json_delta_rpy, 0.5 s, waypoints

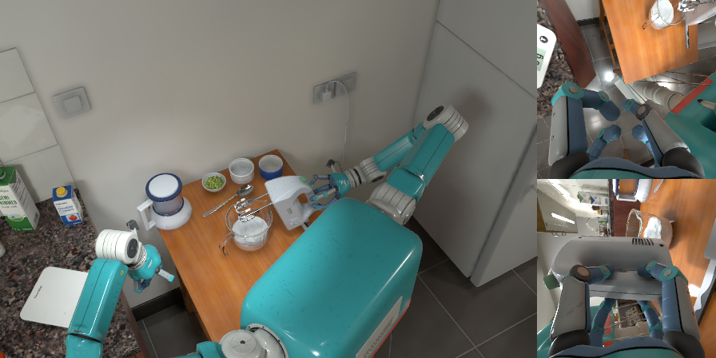R 317 -332 168, 48 85 -20, -66 21 -72, 44, tips 0 -30 123, 28 0 121, 0 27 121, -28 0 122. L 366 226 380, 4 -35 -94, 15 -92 35, 6, tips 0 0 123, 19 0 91, 0 -19 91, -19 0 91. Base. Camera -345 597 1561, 44 -49 -75, -77 -64 -3

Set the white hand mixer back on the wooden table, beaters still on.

{"right": {"position": {"x": -69.4, "y": 84.4, "z": -46.5}, "rotation": {"roll": 13.5, "pitch": -4.1, "yaw": -28.3}, "grip": 0.23, "thumb": {"thumb_x": -1.0, "thumb_y": 22.2, "thumb_z": -9.2}, "index": {"index_x": -36.0, "index_y": 8.0, "index_z": -21.0}, "middle": {"middle_x": -7.0, "middle_y": -38.9, "middle_z": -25.4}, "ring": {"ring_x": 39.8, "ring_y": 9.5, "ring_z": -28.6}}, "left": {"position": {"x": -0.1, "y": 0.6, "z": 0.7}, "thumb": {"thumb_x": 0.0, "thumb_y": 0.8, "thumb_z": 0.3}, "index": {"index_x": -0.2, "index_y": 0.0, "index_z": 0.3}, "middle": {"middle_x": 0.0, "middle_y": 0.1, "middle_z": -0.2}, "ring": {"ring_x": -0.1, "ring_y": 0.0, "ring_z": -0.1}}}
